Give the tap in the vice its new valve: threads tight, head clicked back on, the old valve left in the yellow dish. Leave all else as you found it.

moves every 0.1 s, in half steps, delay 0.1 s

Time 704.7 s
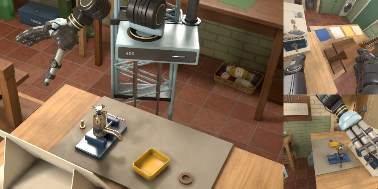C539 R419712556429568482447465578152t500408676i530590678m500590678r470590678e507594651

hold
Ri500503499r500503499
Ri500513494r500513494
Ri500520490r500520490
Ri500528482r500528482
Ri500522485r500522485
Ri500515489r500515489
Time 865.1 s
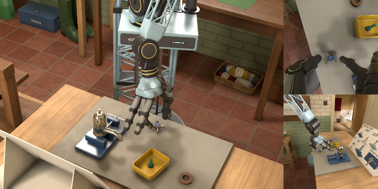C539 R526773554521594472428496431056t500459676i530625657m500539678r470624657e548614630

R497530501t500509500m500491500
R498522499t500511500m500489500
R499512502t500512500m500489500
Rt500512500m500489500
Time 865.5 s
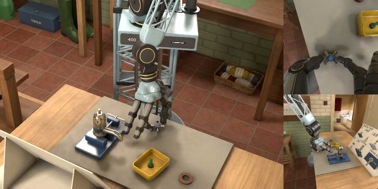C539 R526778554521594472428496431038t500468676i530625657m500529678r470624657e548617626

R500502500499500502500t500512500m500489500
Rt500504499i500499500m500495499
Rt500512495i500497503m500480492r500495504
Rt500523489i500494505m500464480r500493506
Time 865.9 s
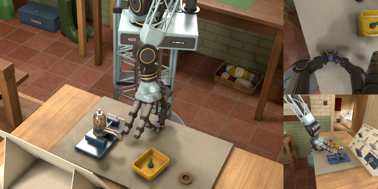C539 R526778554520594472428496431020t500477676i530623658m500520678r470624657e548617626

R498502499t500530485i500493506m500456474r500492506
Rt500527487i500491507m500461478r500492506
Rt500524490i500492506m500467483r500492506
Rt500518493i500492506m500474488r500492505
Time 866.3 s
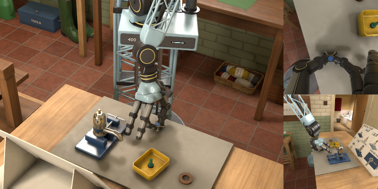C539 R526778554520594472428495431016t500478674i530614666m500517676r470615665e548617626

Rt500515495i500492505m500479491r500492505
Rt500513496m500481493r500492505
Rt500515495i500497502m500478491r500492505
R500492500t500520492i500497502m500471486r500492505
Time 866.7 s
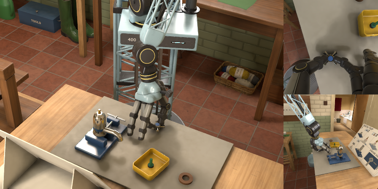C539 R526778554520594472428495431017t500478675i530605672m500518677r470605671e548617626

R500476500t500523490m500466483r500492504e502488521
R500450500i500499500m500467483e501474542
R500424500498500504500t500517493i500499501m500474488r500494502e494460566
R491404496498504504500t500515495i500499501m500478491r500495502e490454581
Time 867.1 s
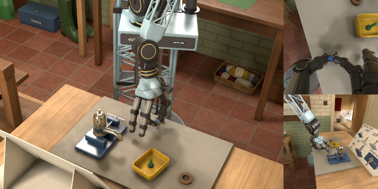C539 R526772554520594472428495431016t500479675i530603673m500518677r470597676e548615630

R475394491498508504500t500518493i500498501m500473488r500497501e487458582
R456398485502518501500t500521491i500503498m500468484e489468568
R436408476503528499500t500525489m500464481r500501500e491480544
R417426469504538495500t500527486i500502499m500460477e498494514
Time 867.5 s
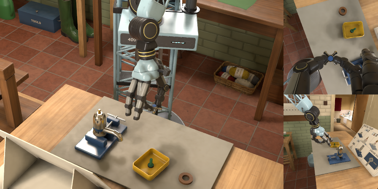C539 R520752552516594470422493438016t500478675i530604673m500518677r470593677e545606645

R402444464502542495500t500530485m500456474e501506487
R394458463502542495500i500500499e504514467
R392466462502540495500i500502499e501518454
R392468462501530498500i500502499e494520451
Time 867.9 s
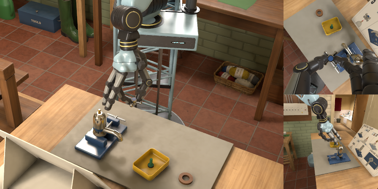C539 R500741545511594468408498462015t500479675i530605672m500518677r470594677e545607645

R392470462499518502500i500497502e485518451
R403476467498506505500i500499500e479516455
R420484473498502505500e479514460
R447500482e484514468
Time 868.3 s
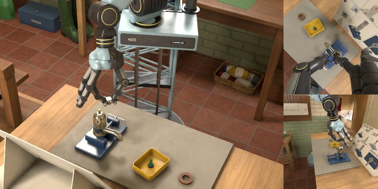C539 R480735537507594467404497472015t500479675i530602674m500518677r470594677e542610635

R472518489497500503500e492512474
R488526497e497510483
R496520500e499506488
R500512500e498504495
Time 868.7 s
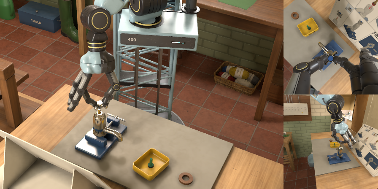C539 R474739535505594466404496473015t500479675i530601675m500518677r470594677e540613629

R500506500e499502497
R500504500e501500498
hold
hold
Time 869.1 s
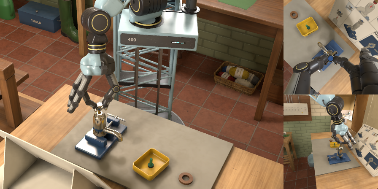C539 R474740535505594466404495473015t500479675i530600675m500518677r470594677e540614628

R500500500
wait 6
R499500502
R498502504
R499506502
R500508500
R500508500
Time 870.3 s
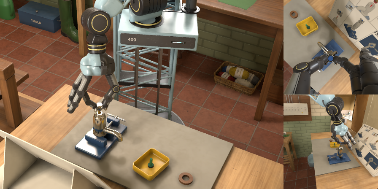C539 R474741536505594466404495473015t500479675i530600675m500518677r470594677e540614627

R499508502
R499510502
R500514500
R500518500
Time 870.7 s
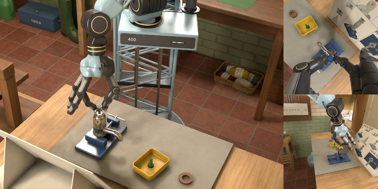C539 R474742536505594465404495473015t500479675i530600675m500518677r470594677e539614627

R500522500
R500524500
R500526500
R500524500
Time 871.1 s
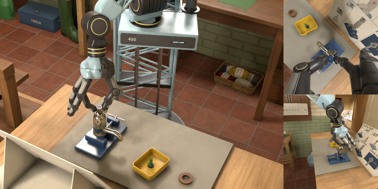C539 R474744535505594465404495473015t500480674i530600675m500518677r470594677e539614626

hold
hold
R500510500
R500504500
R500500500
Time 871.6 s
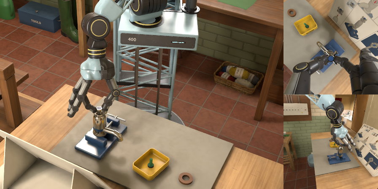C539 R474745535505594465404495473015t500480674i530600675m500518677r470594677e539615625

R499496502
hold
hold
Rt500522490i500506497m500465482
R500498500502498501500t500508497i500502499m500487495
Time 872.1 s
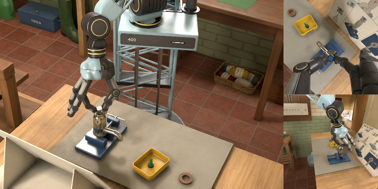C539 R474745535505594466404495473015t500480674i530601675m500518677r470594677e539614626

Rt500499500i500499500m500500501
Rm500501500
Ri500498501
R499498502t500500499i500497502m500500499
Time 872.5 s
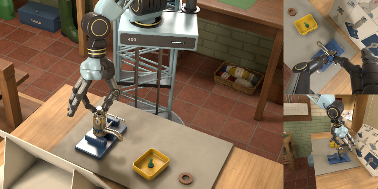C539 R474744535505594466404495472020t500478675i530600675m500520678r470594677e539615625

R499488502498502499500t500497500i500503499m500503499r500507497
R499472502t500491501i500512492m500508500r500515492
R499452506t500486501i500516490m500512500r500520488
R501440512t500486501i500518486m500513501r500520487e509480539
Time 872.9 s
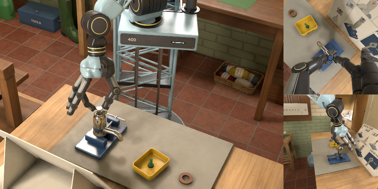C539 R474742536505594466404495473025t500475675i530603674m500524677r470600674e539613627

R501430522t500487501i500514490m500512501r500515489
R502428529t500488500i500511491m500511500r500510492
R499434530t500489500m500510500
R499446526i500504497r500505496
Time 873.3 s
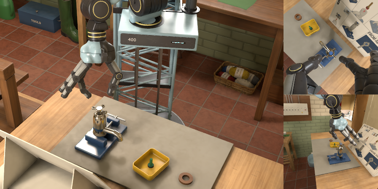C539 R474729539505594465404495473055t500460676i530620661m500538678r470620661e539608638

R501462518i500502498m500504500
R500474511t500498500r500504496
R498486505
Rr500501499
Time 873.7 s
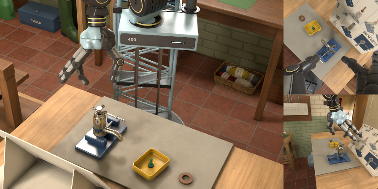C539 R474720544505594465404495473069t500453676i530624657m500545678r470624658e538604646

hold
hold
hold
hold
